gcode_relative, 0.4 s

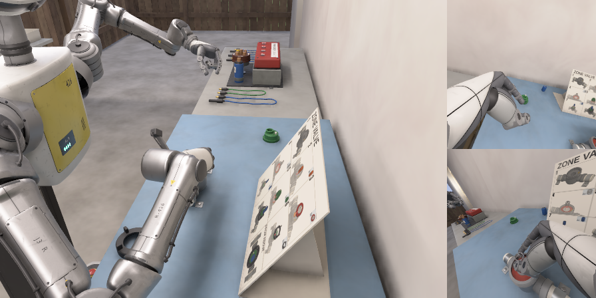R 435 58 101, -25 74 -63, 94 33 0, 8, tips 16 34 134, 17 67 135, 7 49 68, -11 47 60. L 473 466 240, 13 -76 -64, -98 -17 0, 12, tips 15 -30 135, 16 -71 136, 7 -47 80, -11 -43 71. Base. Camera 551 -757 637, -3 85 -52, 100 2 -2

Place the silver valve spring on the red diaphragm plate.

T1 G91 G1 X0.0 Y0.1 Z-5.5 A0.0 B0.0 C0.0 S0.0
T2 G91 G1 X0.0 Y0.0 Z0.0 A0.0 B0.0 C0.0 S12.4
